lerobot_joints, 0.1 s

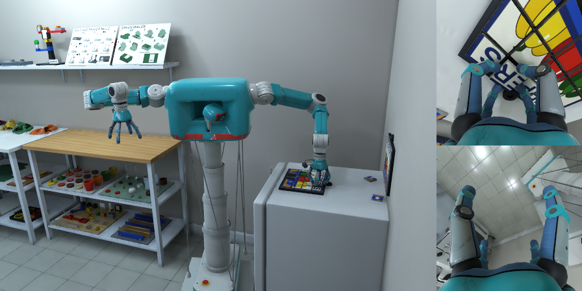R joints 48 82 -27 128 101 -104 -33, 335 -349 322, 0 0 -100, 0 100 0, 126, tips 0 -73 123, 72 0 123, 0 72 123, -72 0 123. L joints -44 67 9 115 -117 66 -97, 153 553 30, 1 0 -100, -24 -97 0, 40, tips 0 25 123, 28 0 122, 0 -28 123, -26 0 123. Torso joints 581. Base. Camera 1764 307 756, -94 -15 -31, -14 99 -4
{"right_j1.pos": 47.6, "right_j2.pos": 81.9, "right_j3.pos": -27.2, "right_j4.pos": 127.7, "right_j5.pos": 100.6, "right_j6.pos": -104.0, "right_j7.pos": -32.7, "right_grip.pos": 100, "right_thumb_x.pos": 0.0, "right_thumb_y.pos": -72.6, "right_thumb_z.pos": 123.2, "right_index_x.pos": 72.4, "right_index_y.pos": 0.0, "right_index_z.pos": 123.3, "right_middle_x.pos": 0.0, "right_middle_y.pos": 72.4, "right_middle_z.pos": 123.3, "right_ring_x.pos": -72.4, "right_ring_y.pos": 0.0, "right_ring_z.pos": 123.3, "left_j1.pos": -43.9, "left_j2.pos": 67.4, "left_j3.pos": 9.1, "left_j4.pos": 114.7, "left_j5.pos": -117.2, "left_j6.pos": 65.6, "left_j7.pos": -96.6, "left_grip.pos": 32, "left_thumb_x.pos": 0.0, "left_thumb_y.pos": 24.9, "left_thumb_z.pos": 122.8, "left_index_x.pos": 27.6, "left_index_y.pos": 0.0, "left_index_z.pos": 122.2, "left_middle_x.pos": 0.0, "left_middle_y.pos": -28.3, "left_middle_z.pos": 122.6, "left_ring_x.pos": -25.7, "left_ring_y.pos": 0.0, "left_ring_z.pos": 122.6, "t1.pos": 580.7, "forward.pos": 0.0, "left.pos": 0.0, "turn_left.pos": 0.0}

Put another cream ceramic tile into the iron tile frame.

{"right_j1.pos": 47.6, "right_j2.pos": 81.9, "right_j3.pos": -27.2, "right_j4.pos": 127.7, "right_j5.pos": 100.6, "right_j6.pos": -104.0, "right_j7.pos": -32.7, "right_grip.pos": 100, "right_thumb_x.pos": 0.0, "right_thumb_y.pos": -72.5, "right_thumb_z.pos": 123.2, "right_index_x.pos": 72.3, "right_index_y.pos": 0.0, "right_index_z.pos": 123.3, "right_middle_x.pos": 0.0, "right_middle_y.pos": 72.3, "right_middle_z.pos": 123.3, "right_ring_x.pos": -72.3, "right_ring_y.pos": 0.0, "right_ring_z.pos": 123.3, "left_j1.pos": -43.8, "left_j2.pos": 67.3, "left_j3.pos": 8.9, "left_j4.pos": 114.5, "left_j5.pos": -117.2, "left_j6.pos": 65.5, "left_j7.pos": -96.7, "left_grip.pos": 20, "left_thumb_x.pos": 0.0, "left_thumb_y.pos": 16.0, "left_thumb_z.pos": 119.5, "left_index_x.pos": 16.2, "left_index_y.pos": 0.0, "left_index_z.pos": 118.7, "left_middle_x.pos": 0.0, "left_middle_y.pos": -15.9, "left_middle_z.pos": 118.7, "left_ring_x.pos": -13.7, "left_ring_y.pos": 0.0, "left_ring_z.pos": 118.6, "t1.pos": 580.7, "forward.pos": 0.0, "left.pos": 0.0, "turn_left.pos": 0.0}
